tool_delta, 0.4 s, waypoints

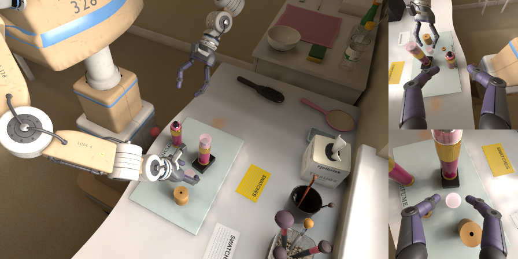R -9 769 427, 46 79 41, 66 0 -75, 50, tips 0 -34 146, 0 33 147. L -12 630 660, -42 66 -62, -83 1 56, 55, tips 0 36 146, 0 -36 146. Base. Camera 839, 1 79 61, 100 -1 0

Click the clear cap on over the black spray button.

R500500500500500500501t500500500i500500500 L488503481499507499501t500500500i500500500 B500500500
